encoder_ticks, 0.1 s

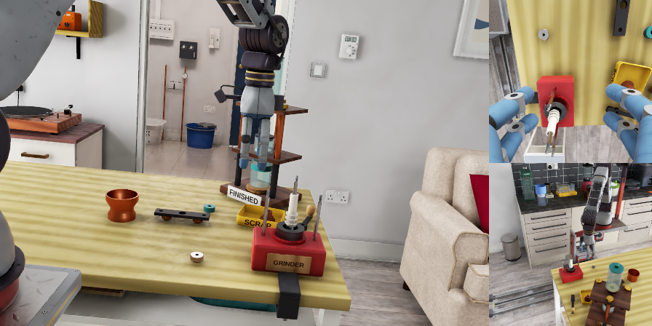R joints 38 31 96 0 52 -38, 683 -356 221, 1 -1 -100, 100 2 0, 82, tips 18 -49 147, 18 49 147, -18 48 147, -18 -48 147. Torso joints 507. Base. Camera -230 -342 454, 96 0 -26, 3 -100 10
2479,2401,3146,2043,2638,1610,82,18,-49,147,18,49,147,-18,48,147,-18,-48,147,507,0,0,2048

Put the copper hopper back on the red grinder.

2417,2396,3185,2044,2605,1670,82,18,-49,147,18,49,147,-18,49,147,-18,-49,147,507,0,0,2048
